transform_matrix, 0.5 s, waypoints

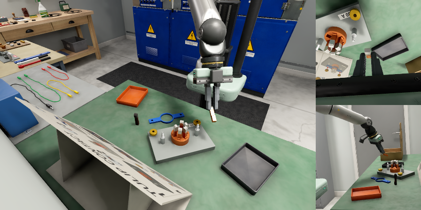R 551 215 147, 34 30 -89, -64 77 1, 11. Camera 993 332 486, -63 -48 -62, -59 80 -2
matrix: -0.690 -0.639 0.339 0.551 -0.566 0.769 0.298 0.215 -0.451 0.014 -0.892 0.147; gripper: 0.011

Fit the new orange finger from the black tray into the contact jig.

matrix: -0.942 0.241 0.232 0.584 0.320 0.851 0.416 0.176 -0.097 0.466 -0.879 0.156; gripper: 0.000
